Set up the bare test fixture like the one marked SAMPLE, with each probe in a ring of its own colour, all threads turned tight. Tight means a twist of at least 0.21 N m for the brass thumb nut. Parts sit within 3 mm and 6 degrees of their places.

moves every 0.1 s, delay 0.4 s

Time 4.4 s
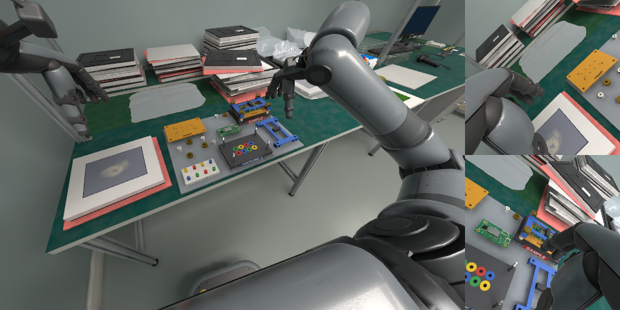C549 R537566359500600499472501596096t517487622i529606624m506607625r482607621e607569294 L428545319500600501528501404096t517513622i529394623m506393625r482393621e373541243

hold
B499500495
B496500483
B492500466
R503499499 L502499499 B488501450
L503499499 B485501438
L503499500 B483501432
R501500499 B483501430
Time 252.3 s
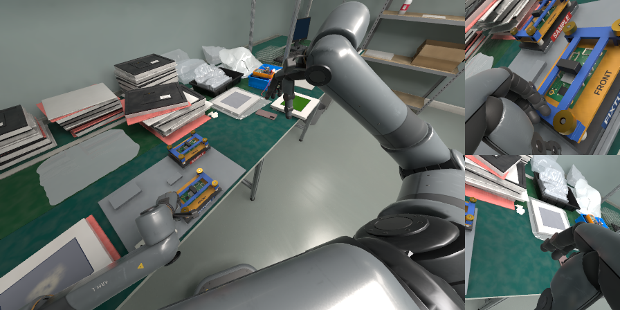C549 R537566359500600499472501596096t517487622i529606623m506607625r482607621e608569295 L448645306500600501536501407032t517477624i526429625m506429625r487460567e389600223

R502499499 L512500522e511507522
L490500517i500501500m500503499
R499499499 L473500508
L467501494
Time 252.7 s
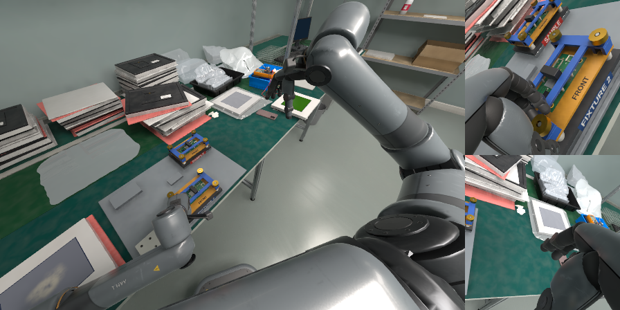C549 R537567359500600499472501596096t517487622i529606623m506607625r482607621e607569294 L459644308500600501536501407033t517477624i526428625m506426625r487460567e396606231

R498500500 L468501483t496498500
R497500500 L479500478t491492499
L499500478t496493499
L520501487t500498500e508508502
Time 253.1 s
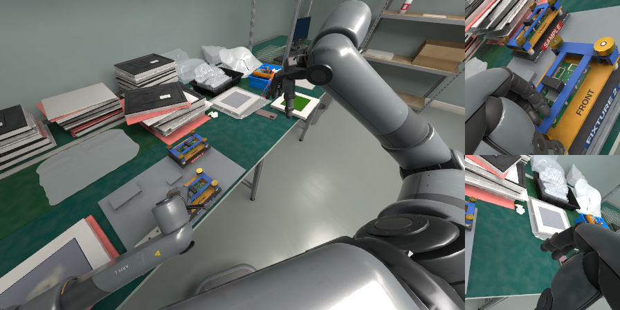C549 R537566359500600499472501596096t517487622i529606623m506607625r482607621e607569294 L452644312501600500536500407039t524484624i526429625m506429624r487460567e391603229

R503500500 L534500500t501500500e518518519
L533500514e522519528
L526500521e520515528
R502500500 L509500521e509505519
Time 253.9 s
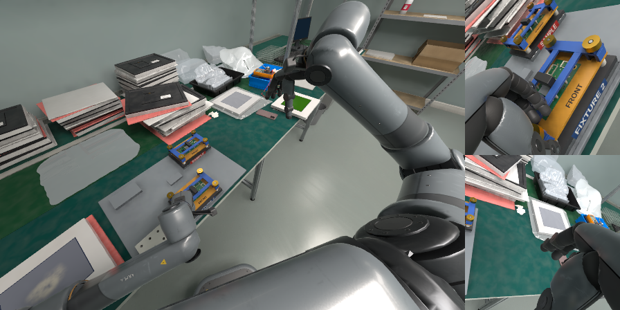C549 R537567359500600499472501596096t517487622i529606623m506607625r482607621e607569294 L459645311500600500536500407032t517477624i526429625m506429624r487460567e397607233

R497500500 L479501477t494491499
R496500501 L502501480t497493499
L522500488t499498500e509510504
R503501500 L534499503e518518521
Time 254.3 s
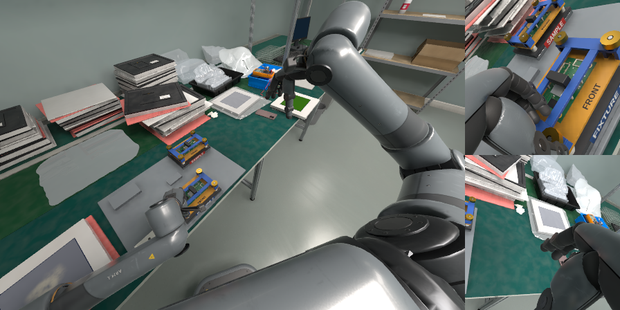C549 R537567359499600499472501596096t517487622i529606623m506607625r482607621e606569294 L449645311500600500536500407040t521486624i526429625m506429624r487460567e391603228

R503501500 L535499515t500501500e522519529
R502500500 L522500521i499507499e517513526
L506500522e507504518
L485500515i500501500
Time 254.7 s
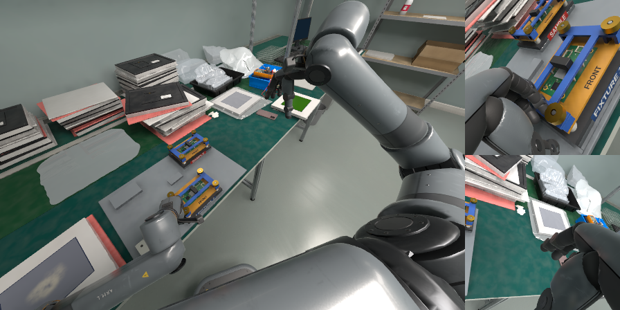C549 R537566359500600499472501596096t517487622i529606623m506607625r482607621e607569295 L454645305500600501537501407034t516477624i526423625m506429624r487460567e393604225

L470500504i500499500
L467500489i500499500
L469501480
L483500478t492490499
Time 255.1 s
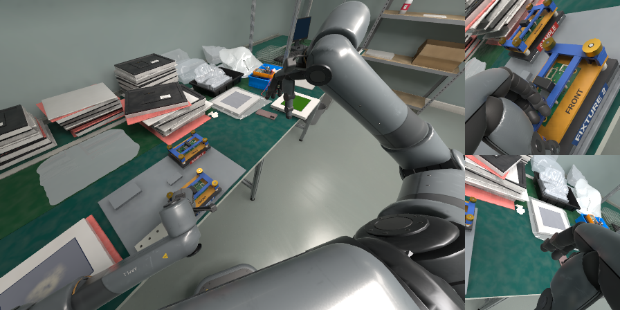C549 R537567359500600499472501596096t517487622i529606623m506607625r482607621e607569294 L457645313500600500536501407031t516477623i526430625m506429624r487460567e396607232

R496500501 L505500480e498498489
R500500501 L524500491t500499500e510511507
R504500500 L535500504e520520521
L533500516
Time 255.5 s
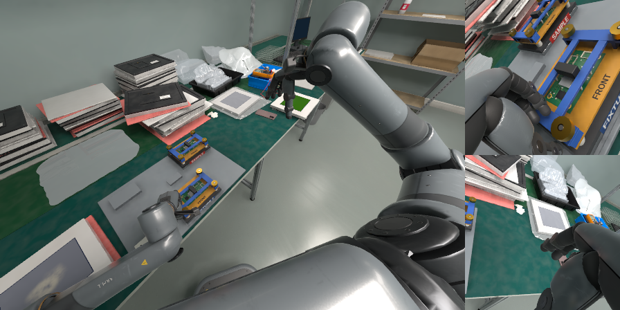C549 R537566359500600499472501596096t517487622i529606623m506607625r482607621e607569295 L447645307500600501536501407033t517479624i526429625m506429624r487460567e389601222

L522500522i499507499m500501500
L502500520i500502500
L482500515
L469500502
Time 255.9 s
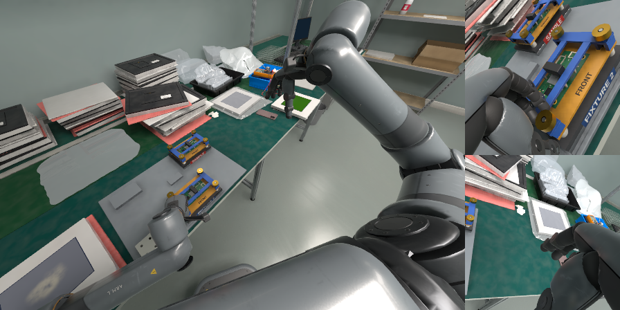C549 R537566359500600499472501596096t517487622i529606623m506607625r482607621e607569294 L458645307500600501537501407034t516477624i526427625m506425625r487460567e396607228

R498500500 L467500488e477481475
L472500479t495496499
L486500477t494490499
L509501482
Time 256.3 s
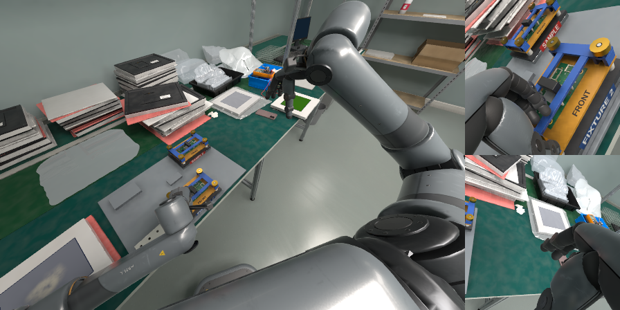C549 R537566359500600499472501596096t517487622i529606623m506607625r482607621e607569294 L454645313501600500536500407036t523481624i526429625m506429625r487460567e394606230

L526500492t499499500
L534499507
L532500515e520517528
L508500512i499507499
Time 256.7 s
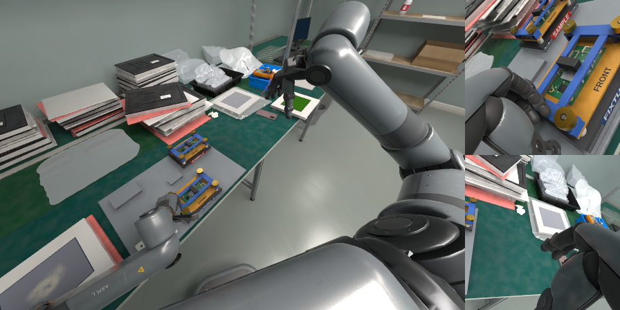C549 R537566359500600499472501596096t517487622i529606623m506607625r482607621e608569295 L449645305500600501536501407031t517477623i526429625m506429625r487460567e391602221

R501499499 L485500505i500502500
L482499500m500503499
Li500499500m500501500
L499500500
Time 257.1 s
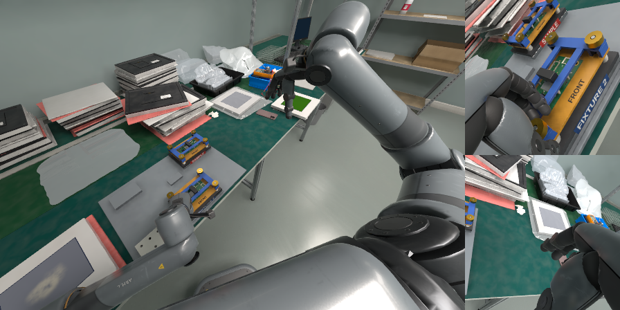C549 R537567359500600499472501596096t517487622i529606623m506607625r482607621e607569294 L458645308500600500536500407032t516477624i526429625m506427625r487460567e396607228

R501501501 Lm500499500
Lt500497500i500503500m500503500
L500501499t500492500i499506500m500505500
L500502499500501500500t500495500m500505500
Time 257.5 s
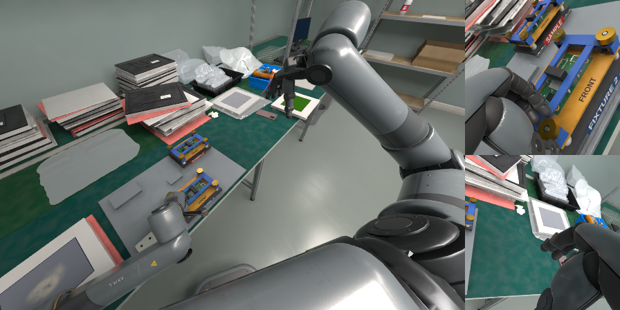C549 R537566359500600499472501596096t517487622i529606623m506607625r482607621e607569295 L454645309500600501536500407031t516477624i526429625m506430625r487460567e394605227

L500502500500503500500t500501500i499505500m500505500
L499501501500505500500i500501500m500505500
L499500500500510500500t501493498i500503499m500502499
L499500499500518500500t502482495i500506498m500504497r500500498
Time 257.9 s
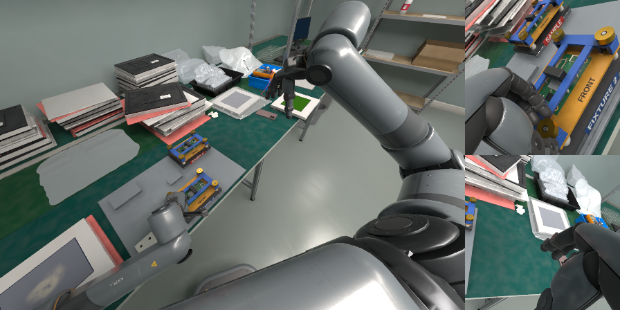C549 R537566359500600499472501596096t517487622i529606623m506607625r482607621e607569295 L454645308500600501536500407023t516473624i525434625m506434625r487460567e394605226

L499501500500531500500t502473492i499511497m500508496r500500497
L499500501500542499500t502474491i499512496m500509496e467456498
L499500501500547499500i499513496r500500497
L499500501500548499500t502476492r500500497
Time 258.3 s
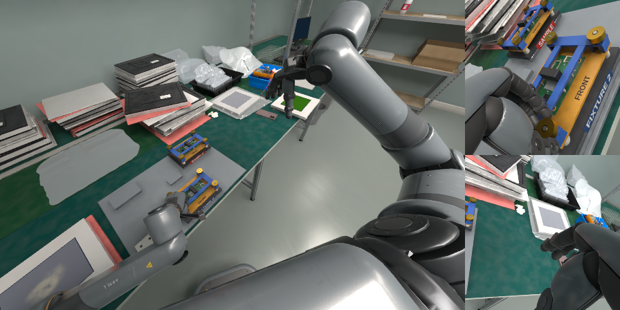C549 R537567359500600499472501596096t517487622i529606623m506607625r482607621e607569294 L454645308500600500520500402020t517473623i525435625m506437624r487460566e389601225

L498500501500548499500r500500497
L498500501500544499500r500500497
L498499501501528499500
L498499501501511499500r500499497
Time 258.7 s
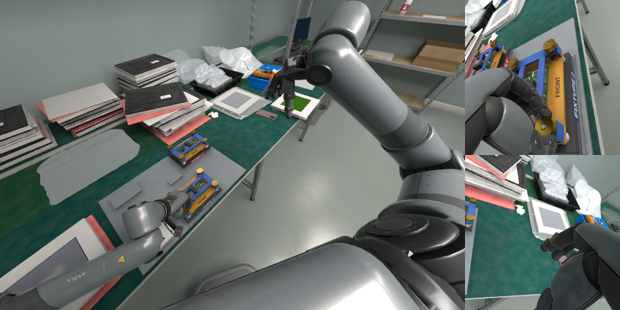C549 R537566359500600499472501596096t517487622i529606623m506607625r482607621e607569294 L454646308500600500456500410018t517471623i525435625m506438623r487460562e377582227

L499499501500503500500
hold
Lm500509496r500499499
L499500501500502500500
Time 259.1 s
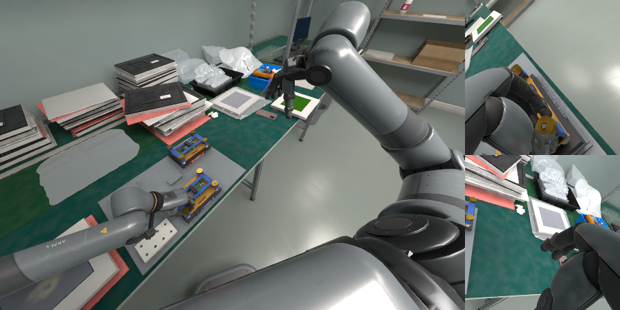C549 R537567359500600499472501596096t517487622i529606623m506607625r482607621e607569294 L454645308501600501423501436018t518470623i525434625m506437623r487460559e373570234

L499500501500515500500
L499500501500530501500t500477492r500499499
L499500501500529501500
L499500501500515500500
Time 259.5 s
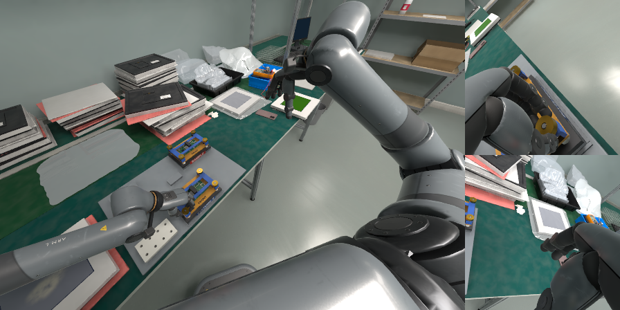C549 R537566359500600499472501596096t517487622i529606623m506607625r482607621e607569294 L454645308501600500422501437018t518470623i525434625m506437624r487458557e373569235

hold
hold
Lt498478492i499516495m500509497
L499500500500510500500
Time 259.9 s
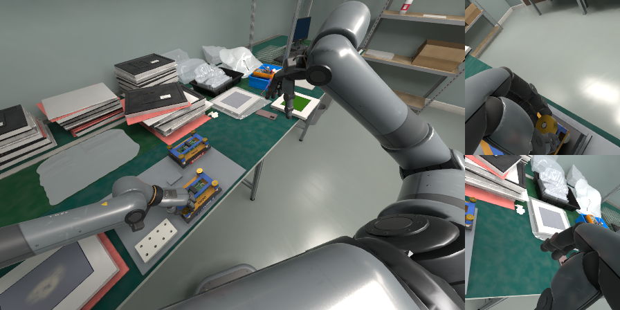C549 R537567359500600499472501596096t517487622i529606623m506607625r482607621e607569294 L453645308501600500406501466018t519470623i525434625m506438623r486457556e374562243

L499501501500527501500
L500501500500533501500
L500500499499521500500t499478492i499519494m500510496
hold
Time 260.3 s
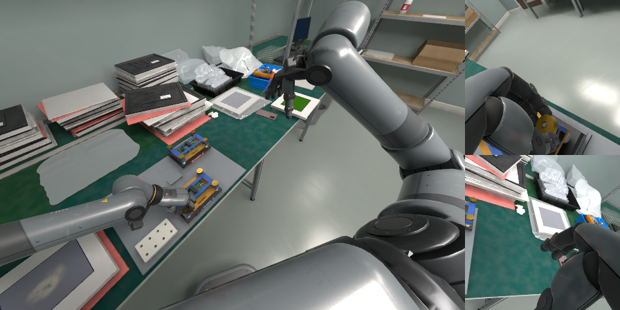C549 R537567359500600499472501596096t517487622i529606623m506607625r482607621e607569294 L453645308501600500404501471018t519470623i525433625m506437624r486457556e374562244

hold
Li498520494m500507497
Lt500487496i499512497m500504498
Lt500498500i500502500m500501500
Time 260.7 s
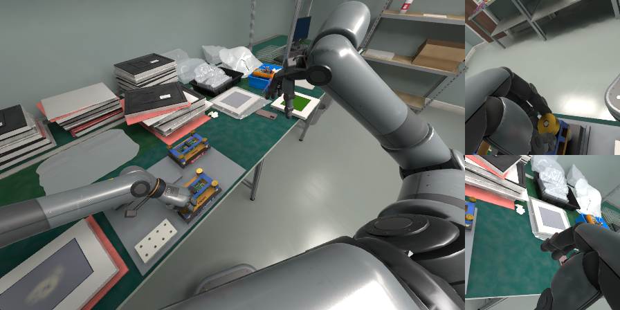C549 R537567359500600499472501596096t517487622i529606623m506607625r482607621e607569294 L454645309501600500400501500015t516468623i525433625m506440623r486457556e376562250

Lt500501500i500499500m500499500
Lt500501500i500499500m500499500
Lt500502499i500499499m500499499
Lt500503499i500498499m500498499
Lt501508500i501494499m500491499r500501503
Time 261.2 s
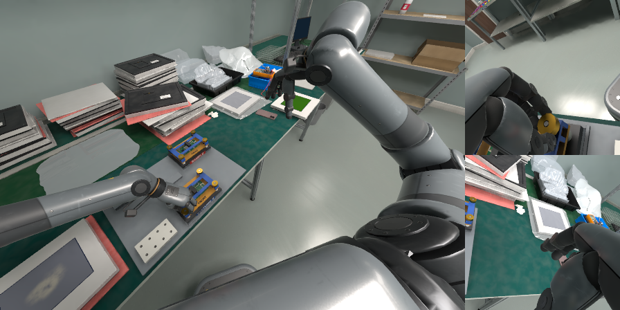C549 R537567359500600499472501596096t517487622i529606623m506607625r482607621e607569294 L454645309500600500400500500019t516469623i526431626m506438624r486457556e376562250

Lt501509501i501493499m500487500r500501505
Li500497500m500488501r500501505
Lt500504501i500501500m500496501r500501506
L500496500r500501505
L500487500m500502500r500501504
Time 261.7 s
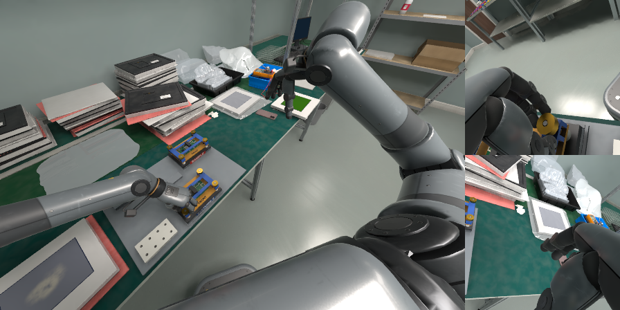C549 R537567359500600499472501596096t517487622i529606623m506607625r482607621e607569294 L453645309500600500400500501029t516475622i526426625m506432623r487458558e376562250

L498481502500495500500
L493483506500481500500r500500501
L489490510500469500500
L486496511500463500500
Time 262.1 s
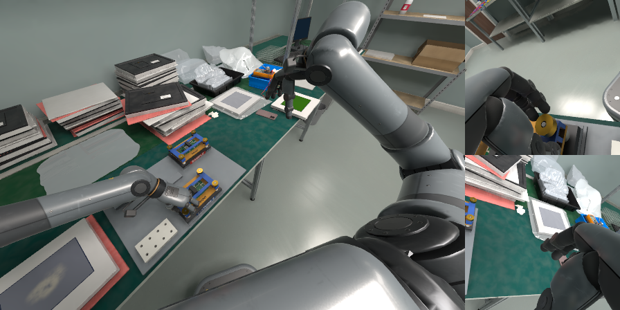C549 R537567359500600499472501596096t517487622i529606623m506607625r482607621e607569294 L453644308500600500400500501038t517480623i526425624m506425624r487459565e376561250

L486499512500461500500
L487500512500461499500
L487500512501460499500
L487501512501460500500
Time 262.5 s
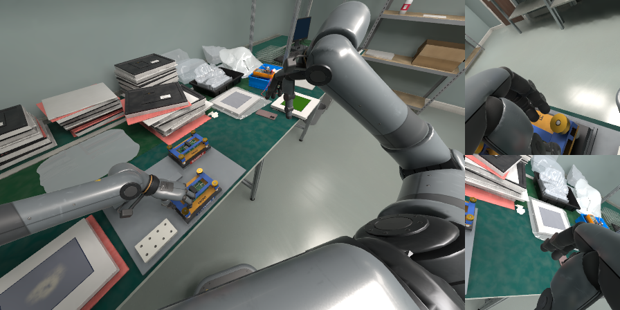C549 R537567359500600499472501596096t517487622i529606623m506607625r482607621e607569294 L450638312500600500405500469038t516480624i526426624m506426624r487460566e373557243

L486501512500460501500
L485501513500460501500e505527494
L486501513501462501500e507526500
L488501512501466501500e508525504
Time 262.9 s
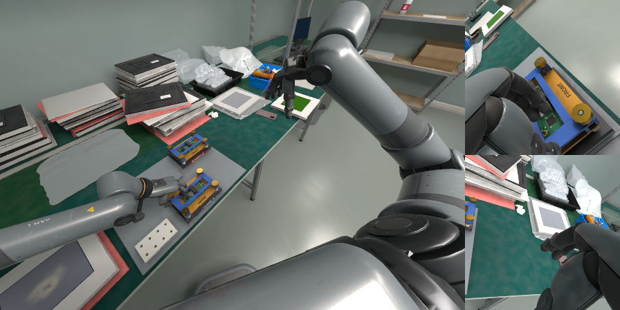C549 R537567359500600499472501596096t517487622i529606623m506607625r482607621e607569294 L444638317501600500438500422038t516480624i526426624m506426624r487460566e372564234

L490501509500471501500e508521508
L493504506500479500500
L496505504500487500500
L498504502
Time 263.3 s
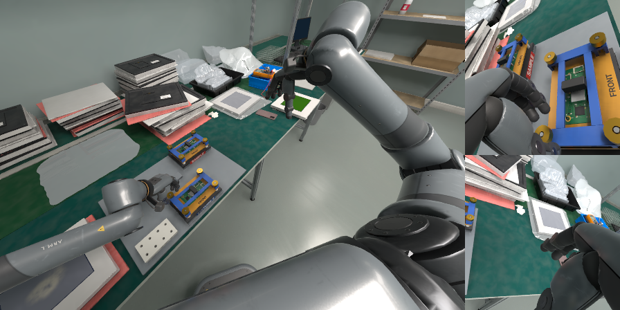C549 R537567359500600499472501596096t517487622i529606623m506607625r482607621e607569294 L438638322501600500489500401038t516480624i526426624m506426624r487460566e375574233

L499501500500499501500
hold
hold
L500506500
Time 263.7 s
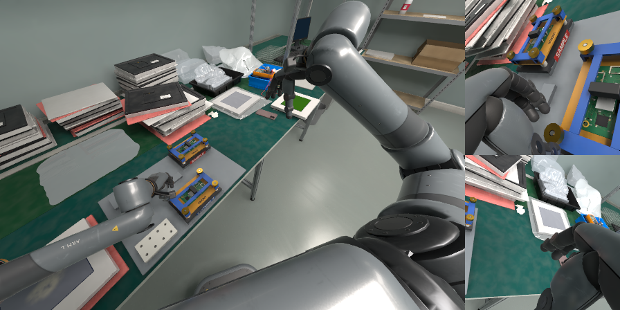C549 R537566359500600499472501596096t517487622i529606623m506607625r482607621e607569294 L436639325501600500517500401038t516480624i526426624m506426624r487460566e377579235

L499512500
L499513499
L499511499
L500506500
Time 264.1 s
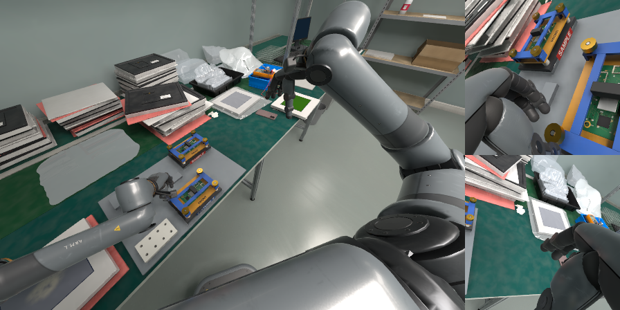C549 R537566359500600499472501596096t517487622i529606623m506607625r482607621e607569294 L436640325500600501517501401038t516480624i526426624m506426624r487460566e377580235

L500502500
hold
hold
Lt500497500i500502500m500502500
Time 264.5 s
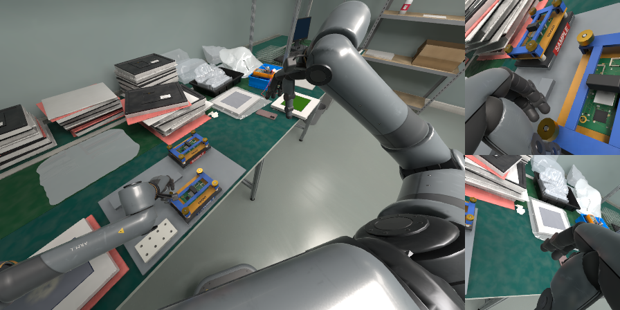C549 R537566359500600499472501596096t517487622i529606623m506607625r482607621e607569294 L435645325500600500517500401038t516480624i526426624m506426624r487460566e378582235

L499499501500501500500t500492500i499508500m500508500
L499499501500503500500t500488500i499511500m500511500
L500500501500505500500t500490500i499511500m500511500
L500500500500510500500t501495498i500501499m500501499
L500500500500517500500t502487496i500503498m500501498r500500497
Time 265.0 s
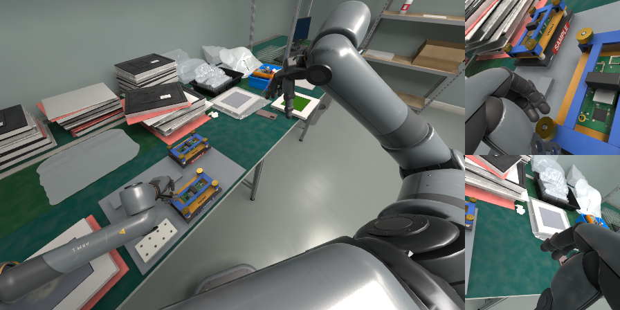C549 R537566359500600499472501596096t517487622i529606623m506607625r482607621e607569294 L435645325500600500516500401033t517477624i526428624m506428624r487460566e378582234

L500501500500528500500t502478492i499508497m500505497
L499500501500537499500t502478492i499510497m500507497r500500497
L499499501500542499500t501477492i499512496m500508497r500500497
L499499502501540499500i499513496m500508497r500500497e494460518
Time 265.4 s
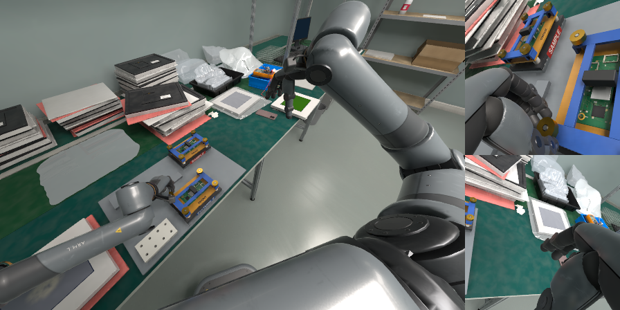C549 R537566359500600499472501596096t517487622i529606623m506607625r482607621e607569295 L435645325500600500501500400021t517472623i525434624m506436623r487460566e376578234

L500499502501525499500t495479493r500500497
Lr500500497
L499499501500502500500t492479492
Li499512497r500499498
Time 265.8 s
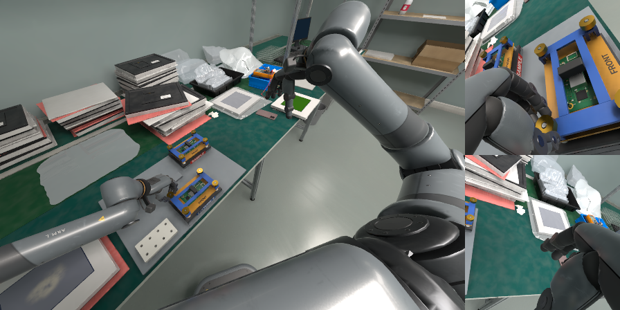C549 R537566359500600499472501596096t517487622i529606623m506607625r482607621e607569295 L436645325501600500447500415017t523469623i525434624m506437623r487460562e373564237

Lt491479492r500499498
L499499502500503501500
L499499502500514501500t490479492r500499499
L498500502500525500500
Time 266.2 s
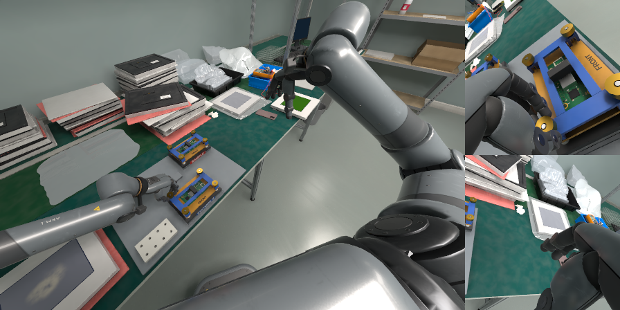C549 R537567359500600499472501596096t517487622i529606623m506607625r482607621e607569295 L435645325501600500441501419017t524469623i525434624m506438623r487459558e373562239

L498500502500529500500t489479492r500499499
L500499501500520500500
L501499500t498480493i499516495
L502500498t504483494i499519494m500505498
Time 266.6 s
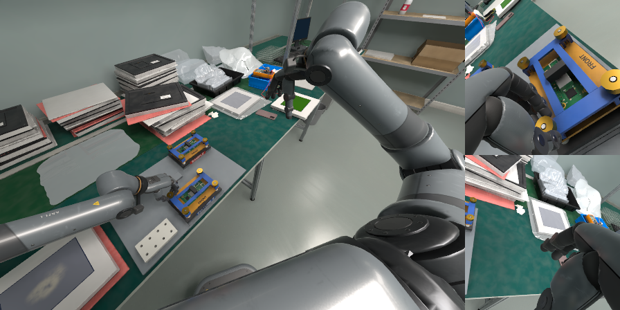C549 R537566359500600499472501596096t517487622i529606623m506607625r482607621e607569295 L435645325500600500428500431017t518469623i525433625m506438623r487458557e373557243

Lt507483495m500505499
Lt506486496i499515495m500503499
Lt502494499i500506499m500501500
Lt499500499i500499500m500499499
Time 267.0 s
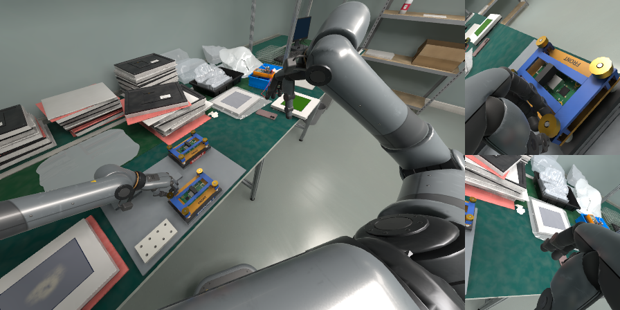C549 R537567359500600499472501596096t517487622i529606623m506607625r482607621e607569294 L435645325501600501417501444011t509465621i525433625m506442621r486457556e374554246

Lt499500499i500498500m500498500
Lt500501500i500498500m500497500
Lt500502500i500498500m500497500
Lt501506501i500496500m500494501r500500501
Lt505515502i501491500m500485502r500501505
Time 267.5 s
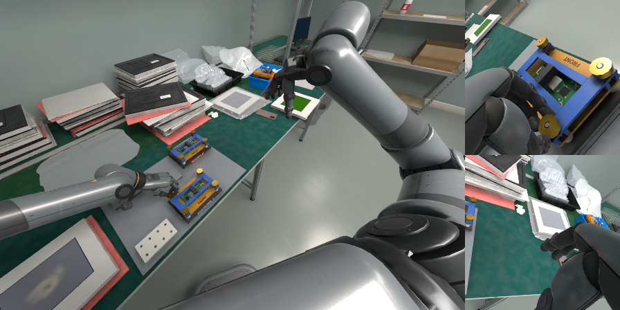C549 R537567359500600499472501596096t517487622i529606623m506607625r482607621e607569294 L435645325500600501417501444014t509467621i526431625m506441622r486457556e374554247

Lt506513502i501493500m500483502r500501506
Lt506509501m500490501r500501505
Lm500498501r500501505
Lr500501504
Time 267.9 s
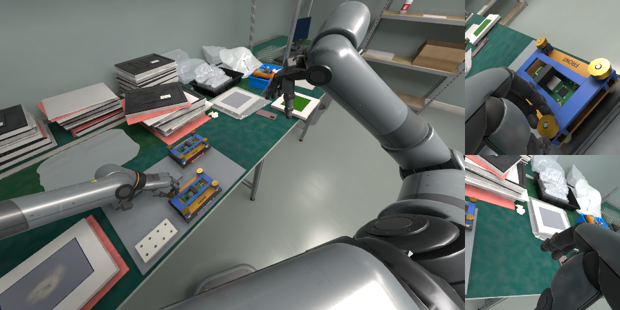C549 R537567359500600499472501596096t517487622i529606623m506607625r482607621e607569294 L435645325501600500417501445027t510473622i526427625m506433623r487458558e374554247

Lr500501504
hold
Lr500500501
Lt501500500i500500499
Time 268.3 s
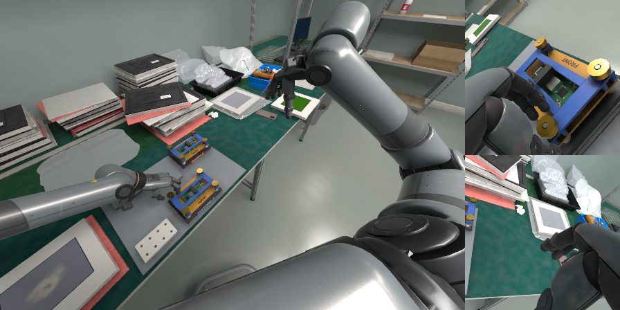C549 R537567359500600499472501596096t517487622i529606623m506607625r482607621e607569294 L435645325501600500417501445042t516482623i526422625m506424624r487459565e374554247

hold
Lt501499501i500502500m500502500
L501500500t500493500i499508500m500508500
L502500500t500489500i499511500m500512500
L502500500t500488500i499511500m500512500
Lt500491500i499510500m500505500
Lt500503500i500504500m500504500
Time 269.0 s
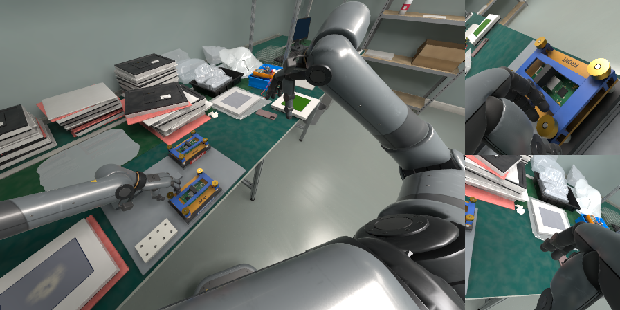C549 R537567359500600499472501596096t517487622i529606623m506607625r482607621e607569294 L435645325500600500417500444038t517481624i526425624m506427625r487460567e374554247

Lt501495498i500501499m500503499
Lt502481494i499507497m500509496r500500498
L499500500500501500500t503469488i499513495m500513493r500500497
L499500500500507500500t504466486i499516495m500514493
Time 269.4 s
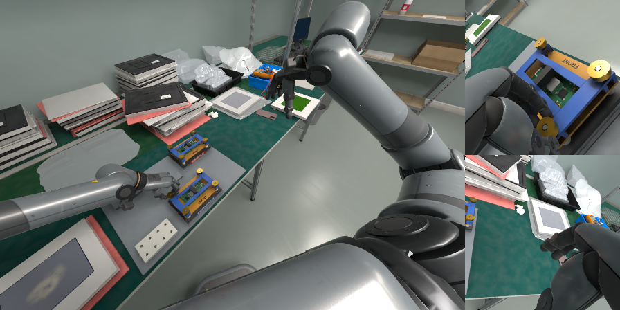C549 R537567359500600499472501596096t517487622i529606623m506607625r482607621e607569294 L436645325501600500417501444022t517474624i525434625m506437625r487460567e374554247

L500500501500515500500r500500497
L500500500500522500500t503469487i499517494r500500497
L501500500500526500500r500500497
L501500499500528500500t500469487r500500497
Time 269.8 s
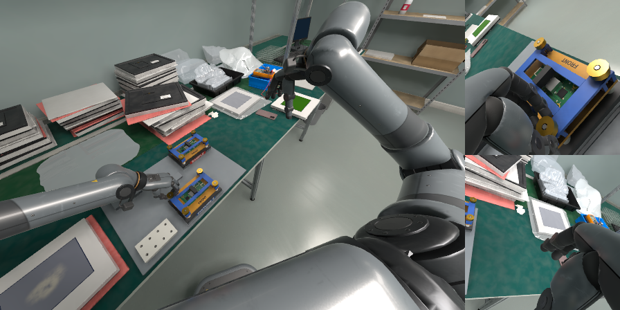C549 R537567359500600499472501596096t517487622i529606623m506607625r482607621e607569294 L436645325501600500415501448017t517471623i525435624m506439624r487460564e374554248

L502500498499528500500t501468487i498520494m500512495r500500497
L502500497499519500500i498521493m500509496
L502500496t503470488m500507498r500499498
Lt503473489i498519494m500504498
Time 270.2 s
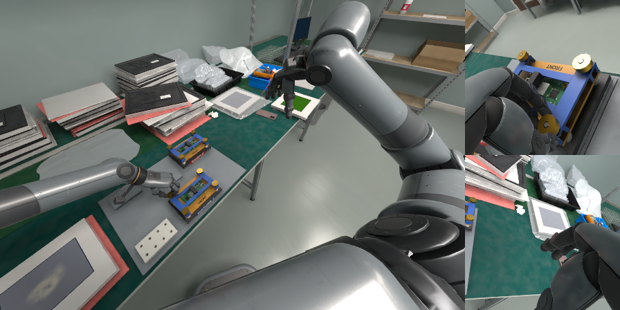C549 R537567359500600499472501596096t517487622i529606623m506607625r482607621e607569294 L435645325501600501402501481013t517469622i525433624m506444622r487460561e377558252

Lt502476491i499517495m500502499r500499499
Lt501481494i499513496m500501499r500499499
Lt500493498i500505499m500501500
Lt500501500i500499500m500501500r500501501
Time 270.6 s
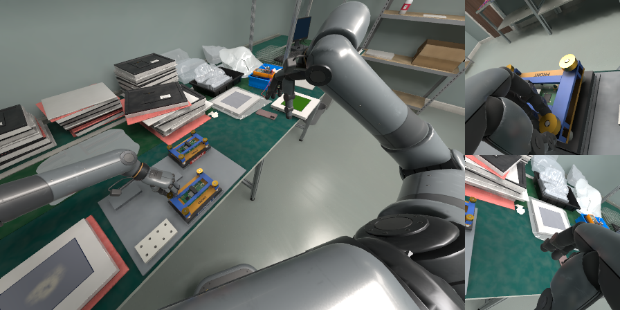C549 R537567359500600499472501596096t517487622i529606623m506607625r482607621e607569294 L435645326501600500400501496012t517468623i525433625m506446622r487459558e378560255

Lm500499500r500501501
Lt500501500i500498500m500498500
Lt500501500i500498500m500497500
Lt500504500i501495500m500492501r500500501
Lt500511500i501489499m500483501r500501504
Lt500515500i502482499m500474501r500501506
